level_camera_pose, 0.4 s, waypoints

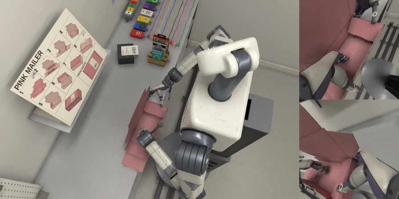R 35 1299 570, -16 50 -85, -93 22 30, 96, tips 21 -10 123, 21 106 124, 4 106 125, -13 107 121, -28 105 102. L 24 1323 364, 39 91 -12, 55 -34 -76, 95, tips 15 8 124, 21 -102 125, 4 -102 125, -13 -104 121, -27 -101 104. Base. Camera 2122, 1 91 42, 100 -1 0
R509825393484550415407522530096t500500500i500500500m500500500r500500500l500500500 L506831341539591488555466424095t500500500i500500500m500500500r500500500l500500500 B500500500

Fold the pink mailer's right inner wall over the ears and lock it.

R509826393483551416407519531086t487503499i500499501m500499500r500499500 L507832341541590487554464424093t499497501m500498500r498489498l500499499
